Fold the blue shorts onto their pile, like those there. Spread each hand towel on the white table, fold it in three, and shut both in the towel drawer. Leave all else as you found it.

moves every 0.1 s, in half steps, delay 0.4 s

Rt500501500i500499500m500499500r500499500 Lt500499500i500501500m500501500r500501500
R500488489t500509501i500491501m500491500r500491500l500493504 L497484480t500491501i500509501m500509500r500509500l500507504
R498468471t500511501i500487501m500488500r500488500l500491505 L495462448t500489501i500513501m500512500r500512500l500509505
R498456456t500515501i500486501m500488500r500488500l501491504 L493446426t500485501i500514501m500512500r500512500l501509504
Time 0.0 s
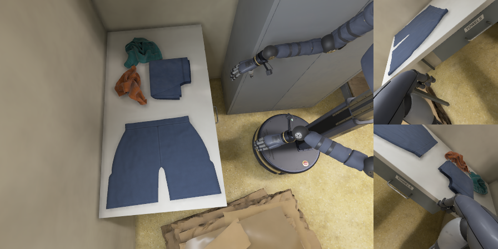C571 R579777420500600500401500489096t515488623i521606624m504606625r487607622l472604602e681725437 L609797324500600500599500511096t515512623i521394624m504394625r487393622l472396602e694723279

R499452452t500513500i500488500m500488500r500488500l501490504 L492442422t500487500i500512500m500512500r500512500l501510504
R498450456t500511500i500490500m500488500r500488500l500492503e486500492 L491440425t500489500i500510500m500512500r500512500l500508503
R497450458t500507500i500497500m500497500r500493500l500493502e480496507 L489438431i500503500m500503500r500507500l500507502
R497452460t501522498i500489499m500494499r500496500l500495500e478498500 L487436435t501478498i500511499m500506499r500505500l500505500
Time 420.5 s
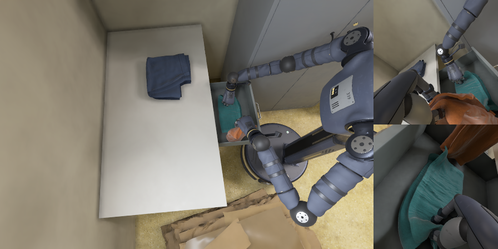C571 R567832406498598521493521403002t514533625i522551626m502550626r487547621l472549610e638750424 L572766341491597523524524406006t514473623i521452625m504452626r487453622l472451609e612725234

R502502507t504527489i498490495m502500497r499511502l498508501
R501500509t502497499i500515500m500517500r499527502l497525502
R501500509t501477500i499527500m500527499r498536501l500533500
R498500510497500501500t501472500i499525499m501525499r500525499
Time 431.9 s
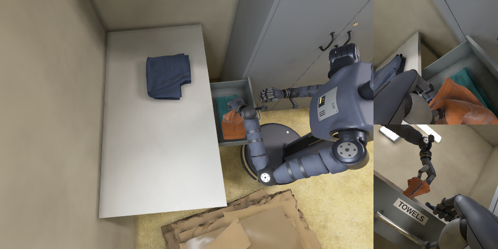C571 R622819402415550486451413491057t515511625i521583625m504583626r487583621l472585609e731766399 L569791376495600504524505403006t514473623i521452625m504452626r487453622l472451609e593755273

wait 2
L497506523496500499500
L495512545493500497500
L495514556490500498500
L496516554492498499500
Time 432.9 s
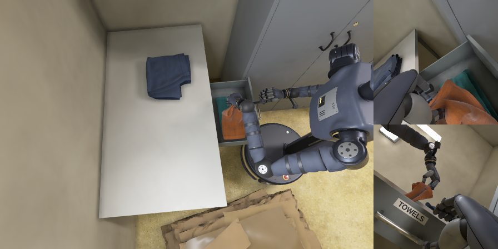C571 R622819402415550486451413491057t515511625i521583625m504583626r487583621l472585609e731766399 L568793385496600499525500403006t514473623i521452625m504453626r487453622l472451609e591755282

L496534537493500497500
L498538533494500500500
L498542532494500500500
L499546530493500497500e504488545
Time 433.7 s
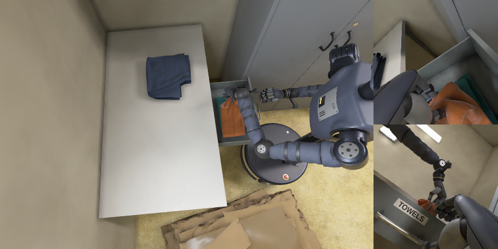C571 R622819402415550486451413491057t515511625i521583625m504583626r487583621l472585609e731766399 L567808401500599488524488404006t514473623i521453625m504453626r487453622l472451609e592754305

L499524513e506490528
L499508504
hold
hold
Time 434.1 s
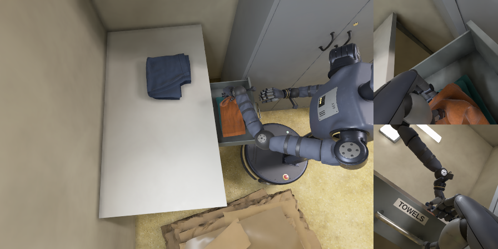C571 R622819402415550486451413491057t515511625i521583625m504583626r487583621l472585609e731766399 L567818407501599483525483405006t514473623i521453625m505453625r487453622l472451609e592750315

hold
L500508504502500501500
L500516506504500501500
L499518508504500501500
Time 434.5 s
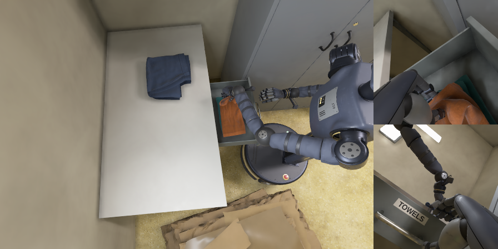C571 R622819402415550486451413491057t515511625i521583625m504583626r487583621l472585609e731765399 L567820408501598482525483405006t514473624i521453625m504453625r487453622l472451609e593749319

L499518508504500501500
hold
hold
L500500500
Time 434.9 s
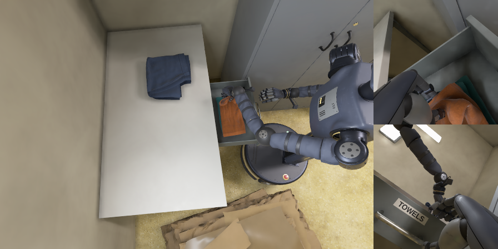C571 R622819402415550486451413491057t515511625i521583625m504583626r487583621l472585609e731766399 L567822409500599484525485404006t514473624i521453625m504453625r487453622l472451609e594750320

hold
hold
L499500504503500499500t506458481i497523487
L500500506506500500500t504468488i498512494m500503496r499492501l498493501
L500502506508500501500t502491498i500489501m499489499r499483501l498481502
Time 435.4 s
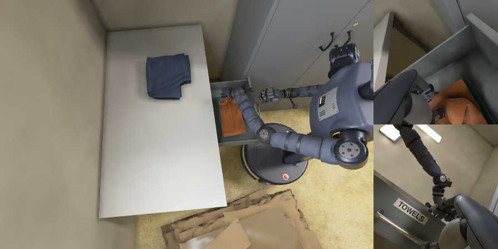C571 R622819402415550486451413491057t515511625i521583625m504583626r487583621l472585609e731766399 L567824410499599485525486404006t514473624i521453625m504453626r487453622l472451609e595751321

L500502504506500502500t500509501i500471502m500472500r500475501l500473500
L500502506506500502500t500514501i496472500m500474500r500476500
L500502506507500503500t500517501i496476497m501478499r501485499l502490499
L500504506508500501500t500508500i498492498m500492499r501492499l501493499
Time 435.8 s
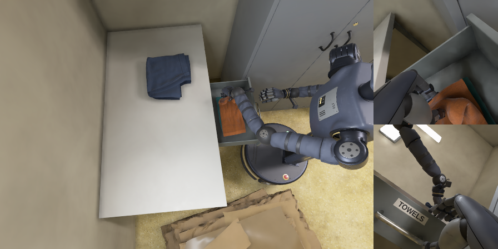C571 R622819402415550486451413491057t515511625i521583625m504583626r487583621l472585609e731766399 L567824411499599488524488404006t514473624i522452625m504452626r487452622l472450610e596751321

L500502504506500500500t500501500i500499500m500499500
Ll500497499
L499500502
hold
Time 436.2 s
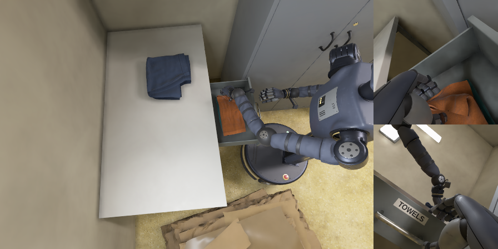C571 R622819402415550486451413491057t515511625i521583625m504583626r487583621l472585609e731766399 L566825412498600493525493403045t515483624i521423625m504423625r487424622l472424610e596752320

L500500500
hold
hold
hold
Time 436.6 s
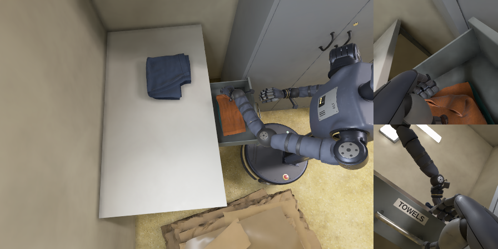C571 R622819402415550486451413491057t515511625i521583625m504583626r487583621l472585609e731766399 L566825413497600495525496403048t515485624i521422625m504422625r488422622l472420609e597753320

L506500491506500502500t500495500i500504500m500504500r500504500l500505500
L511498483511500504500i500505500m500505500r500505500
L514498482512500503500t500498500i500501500m500501500r500506500l500505500
L515498489512500503500t501489498i500505499m500503499r500506500l500505500
L514498493512500503500t500498500i500501500m500501500r500501500l501500500
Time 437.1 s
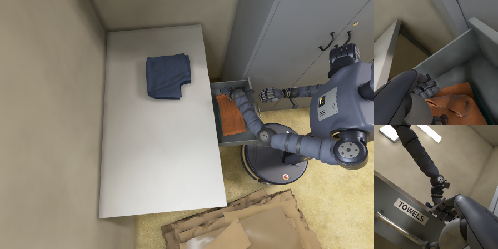C571 R622819402415550486451413491057t515511625i521583625m504583626r487583621l472585609e731766399 L566825413497600496525497403047t515484624i521422625m504422625r488422622l472420609e597753320

L513498494512500503500t501492498i500505499m500503499r500504500l500503500
L512498498512500503500t500504501i500499501m500500501r500498500l500498500
L511500500512500503500i500499500
L510500506512500503500e506510490
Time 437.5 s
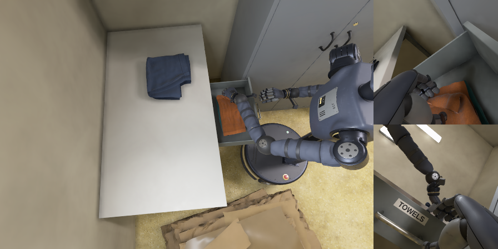C571 R622819402415550486451413491057t515511625i521583625m504583626r487583621l472585609e731766399 L569824410495600505525506403035t515477624i521427625m504426625r488429622l472427609e596757311

L508500512512500503500e506508496
L510502519512500503500e511510504
L508502523512500503500e513510510
L507500526511500504500e509504514
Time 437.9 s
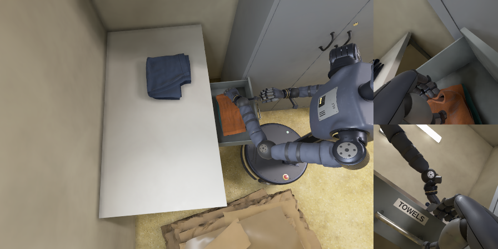C571 R622819402415550486451413491057t515511625i521583625m504583626r487583621l472585609e731766399 L572824410493599514524515404036t515478624i521428625m504427626r488428622l472426609e598760306

L507500526509500504500e506500517
L509500527506500502500e503496520
L509500527506500500500e505498521
L508498529506500500500e510500523
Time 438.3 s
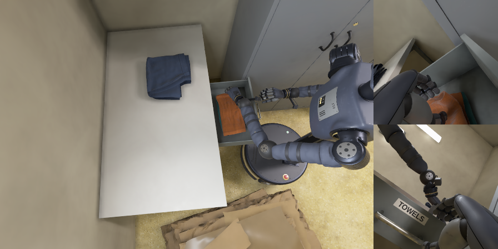C571 R622819402415550486451413491057t515511625i521583625m504583626r487583621l472585609e731765399 L573824415491597522524524406037t515479625i521427625m504427626r488427622l472425609e600762306

L509498527506500502500e513502522
L506498517
hold
hold
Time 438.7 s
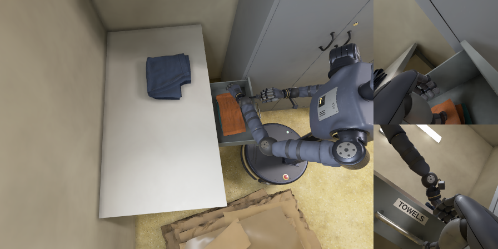C571 R622819402415550486451413491057t515511625i521583625m504583626r487583621l472585609e731766399 L575824421490596527524529407037t515479625i521427625m504427626r488427622l472425609e601762310

hold
hold
L500482500
L497462501e483488489
L496452500498500499500e472478489
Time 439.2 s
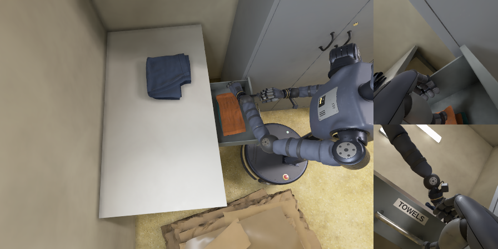C571 R622819402415550486451413491057t515511625i521583625m504583626r487583621l472585609e731765399 L576824424489595529523531408037t515479625i521427625m504427626r488427622l472425609e602762313

L497454497e472476489
L498456493496500499500
L496458488494500498500
L494458483494500498500
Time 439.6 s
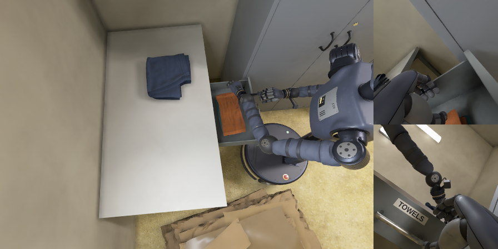C571 R622819402415550486451413491057t515511625i521583625m504583626r487583621l472585609e731765399 L576819424489595529523531408037t515479625i521427625m504427626r488427622l472425609e601761312

L494458478496500499500
L492460471496500499500
L492464471494500498500
L495478481
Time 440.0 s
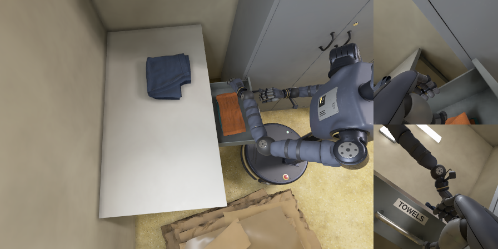C571 R622819402415550486451413491057t515511625i521583625m504583626r487583621l472585609e731765399 L575809422490596526524528407037t515479625i521427625m504427626r488427622l472425609e596757309

hold
L502500501
hold
L500498496t500504500i500496501m500497500r500496500l500496500
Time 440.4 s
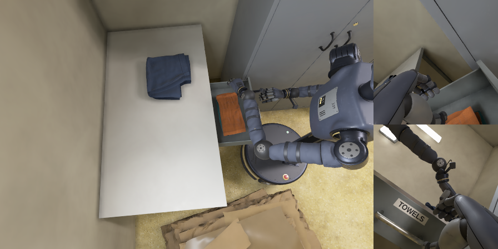C571 R622819402415550486451413491057t515511625i521583625m504583626r487583621l472585609e731765399 L573801417490597523524524406037t515479625i521427625m504427626r488427622l472425609e591753304

L502484468498498499500t500512500i500488501m500488500r500487500l500487500
L503472437494496498500t500520500i500480500m500480500r500480500l500481498
L505466422492496499500t500525500i500476500m500477500r500479499l500478495
L506466421493496497500t500523498i500478498m500478499r500481499l500483493e485484429
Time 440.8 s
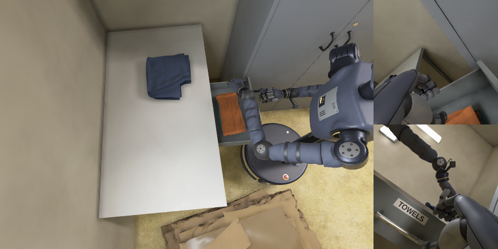C571 R622819402415550486451413491057t515511625i521583625m504583626r487583621l472585609e731765399 L574801416491597522524524406037t515479625i521427625m504427626r488427622l472425609e591753303

L505468422494496498500r500488500e487482430
L505472422493496497500r500493500e491482430
L506476421493496497500r500495500e497482432
L506476419493494497500m500499500e499480431
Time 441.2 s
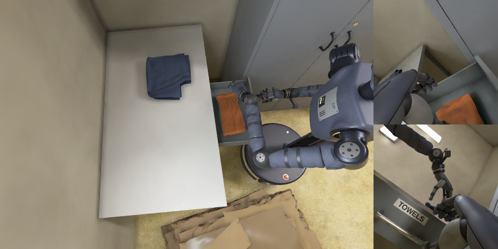C571 R622819402415550486451413491057t515511625i521583625m504583626r487583621l472585609e731765399 L574795403491598518527520406084t515502625i521402626m504405626r488405622l472403606e589752293

L508478419493494497500
L508482421494496498500
L506482421494496498500
L506482419494494498500
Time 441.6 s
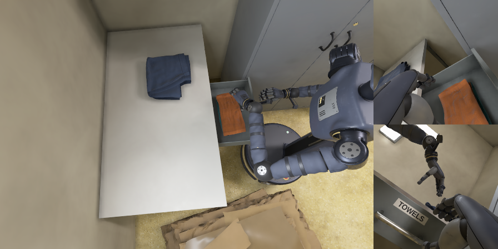C571 R622819402415550485451413491057t515511625i521583625m504583626r487583621l472585609e731765399 L575790386492599514530516406096t515512623i521394624m504394625r488394622l472396602e587748278

L506484419493494497500
L507486417493494497500
L506486419494494498500
L507490417494494498500e529462427
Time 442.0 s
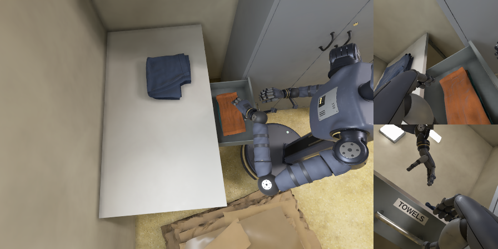C571 R622819402415550486451413491057t515511625i521583625m504583626r487583621l472585609e731766399 L577785368493599509534511407096t515512623i521394624m504394625r488393622l472396602e588744262

L509492418494496498500
L507492423494496498500
L506494453
L502498484
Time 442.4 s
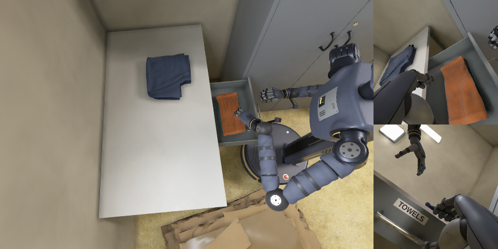C571 R622819402415550486451413491057t515511625i521583625m504583626r487583621l472585609e731766399 L578782350494600505539507408096t515512623i521394624m504394625r488393622l472396602e593739247

hold
hold
hold
R494500498t500503500i500496500m500495500r500496500l500494500
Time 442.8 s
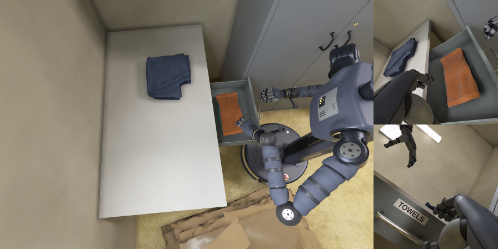C571 R622819402415550486451413491057t515511625i521583625m504583626r487583621l472585609e731766399 L580781337494600502541504409096t515512623i521394624m504394625r488393622l472396602e600732234

R490502498499502502500t500511500i500488500m500488500r500488500l500486500e494506509
R486504499i500488500m500487500r500488500l500486500e491506512
R486506499499502502500t500511500i500488500m500487500r500488500l501487500e491506512 L500500500
R488504497t500511500i500489500m500494500r500489500l501494500e492506510
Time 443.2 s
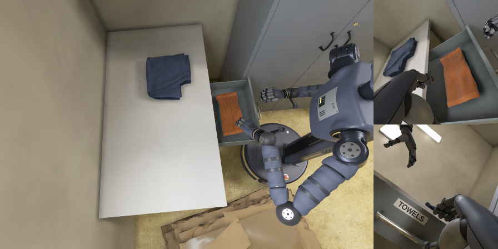C571 R622819402415550486451413491057t515511625i521583625m504583626r487583621l472585609e731766399 L580781337495600502541504409096t515512623i521394624m504394625r488393622l472396602e600732234

R488504497t500510500i500494500m500494500r500495500l500495500e492506510
R486504497499502502500t500505500i500495500m500495500r500495500e490508509
R486504499t500503499i500497499m500498499e491508507
R487504499499502502500t501512496i500492498m501496498e491506507
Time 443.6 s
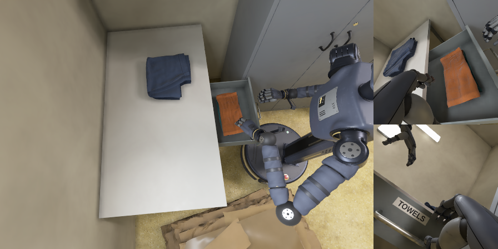C571 R619820402414549487452413493031t515522625i521569626m504568626r487569622l472568609e729767401 L580781337495600502541504409096t515512623i521394624m504394625r488393622l472396602e600732234

R488504497t499502500i500499500m500499500e490506509
R488504497e490506509
R488504497500502500500e491506507
R492502499t500498500e494504504
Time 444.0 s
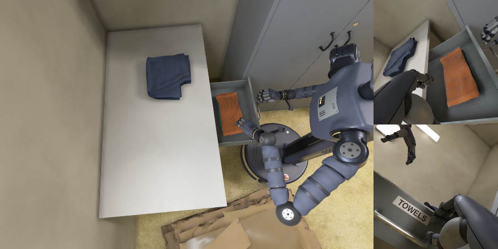C571 R616821401413548487453412493017t516530624i521562625m504563625r487563622l472565609e727769403 L580781337495600502541504409096t515512623i521394624m504394625r488393622l472396602e600732234

hold
hold
hold
R483500500e489508511
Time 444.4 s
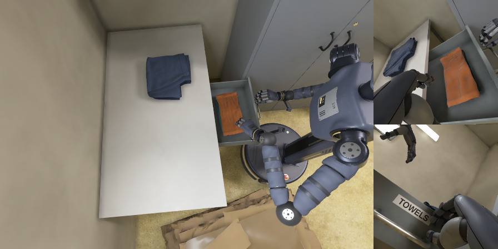C571 R613822401413547488453412494015t515532625i521562625m504562626r487563622l472565609e725770404 L580781337495600502541504409096t515512623i521394624m504394625r488393622l472396602e600732234

R467500498e479514520
R458500496e474516516
R455502495500500500500i500504501m500504501
R448502495
R446502494i500506501m500506502
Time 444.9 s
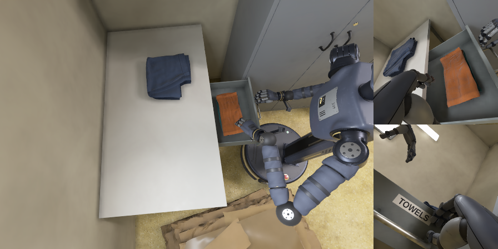C571 R612822401413547488453412494015t515532624i521562625m504562626r487563622l472565609e724771405 L580781337495600502541504409096t515512623i521394624m504394625r488393622l472396602e600732234

R446502494i501507502m500507503
R448502495
R448500495i501507502m500507503
R448500495i500508502m500508503
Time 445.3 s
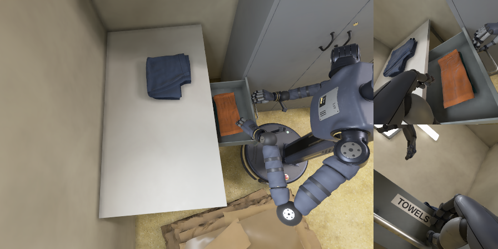C571 R605821400412546489454411494012t515532624i521558624m504558624r487562621l472565609e720774407 L580781337494600502541504409096t515512623i521394624m504394625r488393622l472396602e600732234

R446500494
R446500494i500509502m500508503
R448500495m500509503
R448500495
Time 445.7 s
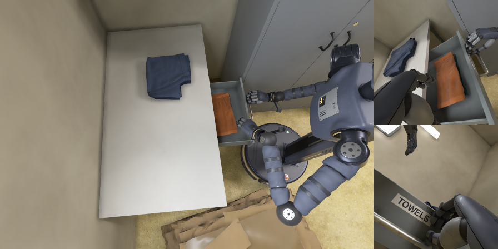C571 R596822400412547489454412494013t515532624i521559624m504559624r487563622l472565609e713777407 L580781337495600502541504409096t515512623i521394624m504394625r488393622l472396602e600732234

R448498495i501509503m500509504
R451498493
R465498495
R480496496
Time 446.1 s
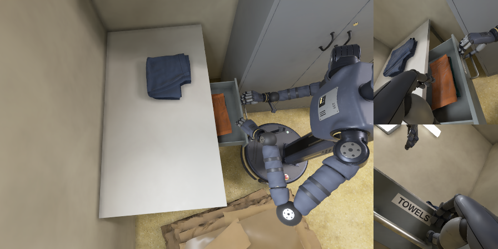C571 R587822399412547489454412494014t515532624i521561625m504561624r487563622l472565609e707780407 L580781337495600502541504409096t515512623i521394624m504394625r488393622l472396602e600732234

R488496497
hold
R486496497i500509501
R469496496
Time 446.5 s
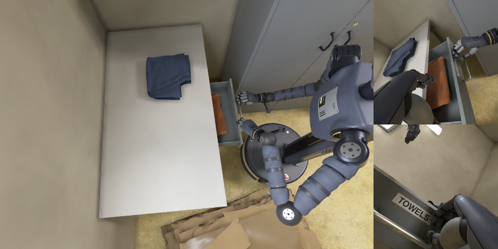C571 R580822398413547489453412494015t515532624i521562626m504562626r487563622l472565609e701782407 L580781337495600502541504409096t515512623i521394624m504394625r488393622l472396602e600732234

R451498493
R438498493
R436498492
R438498493
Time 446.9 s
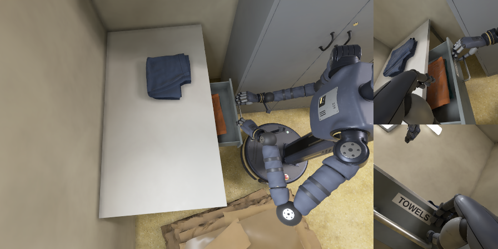C571 R580822398413547489453412494015t515532624i521562626m504562626r487563622l472565609e700782407 L580781337495600502541504409096t515512623i521394624m504394625r488393622l472396602e600732234

R440498494
R440498494i501508502m499508502
R438498493
R438498493
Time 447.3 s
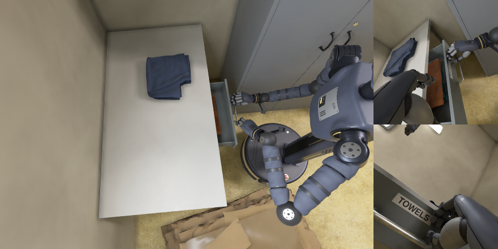C571 R570822397412547489453412494015t515532624i521562625m504562625r487563622l472565609e692784406 L580781337495600502541504409096t515512623i521394624m504394625r488393622l472396602e600732234

R438498493
R440498494
R440498494
R438498493m500507503
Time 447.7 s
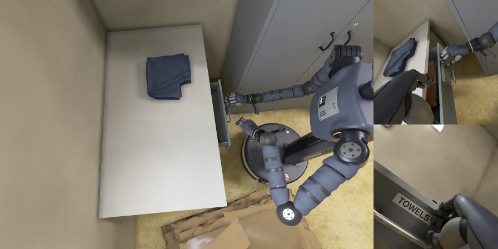C571 R560822396412547489453412494015t515532624i521562625m504562625r487563622l472565609e682786406 L580781337495600502541504409096t515512623i521394624m504394625r488393622l472396602e600732234

R443498492
R459498495
hold
hold
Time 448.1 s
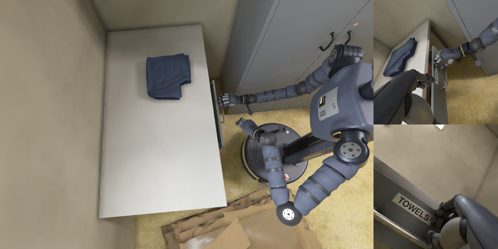C571 R549822395412547488453412494016t515532624i521562625m504563625r487563622l472565609e672786405 L580781337495600502541504409096t515512623i521394624m504394625r488393622l472396602e600732234

hold
R488496497m500506502
R484496496i501506501m500505502
R482498497
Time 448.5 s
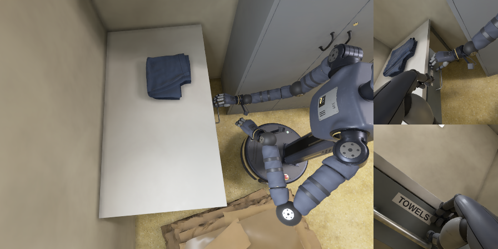C571 R543822395412547489453412494016t515532624i521563626m504563626r487563622l472565609e665785405 L580781337495600502541504409096t515512623i521394624m504394625r488393622l472396602e600732234

R482498497
R483498495i500507502
R483498495
R480498496
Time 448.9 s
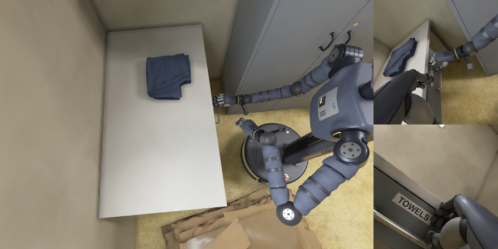C571 R542822395412547489453412494016t515532624i521562625m504563625r487563622l472565609e665785405 L580781337495600502541504409096t515512623i521394624m504394625r488393622l472396602e600732234

R482498497
Rm499506502
hold
hold
